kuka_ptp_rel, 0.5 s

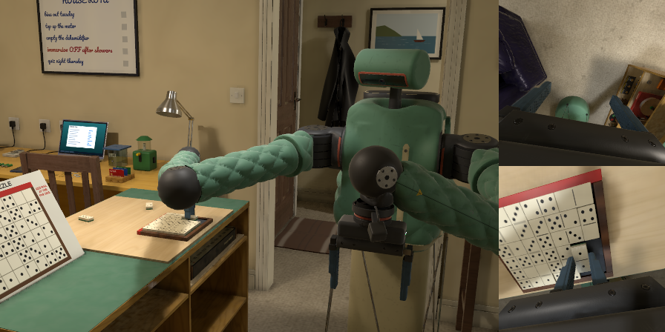R joints 86 23 100 136 99 87 -71, 108 -702 51, 0 0 -100, -100 -3 0, 26. L joints 78 21 -58 84 74 -116 56, 873 54 242, 0 0 -100, 0 -100 0, 110. Torso joints 560. Base. Camera 1747 164 652, -91 -35 -22, -36 93 1

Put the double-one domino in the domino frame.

R: PTP_REL {A1 -0.03, A2 -0.01, A3 0.76, A4 -0.40, A5 0.90, A6 -0.28, A7 0.27}
R: GRIP(40.9)
